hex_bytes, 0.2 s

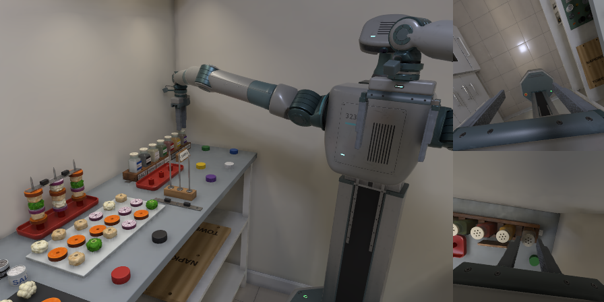R -234 436 1652, 0 100 0, 35 0 94, 43. L 396 233 717, 0 100 0, -80 0 60, 128. Base. Camera 563, 1 32 95, 100 -2 0

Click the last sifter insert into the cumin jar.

800800800800800800AA5800800800800800800000800800800
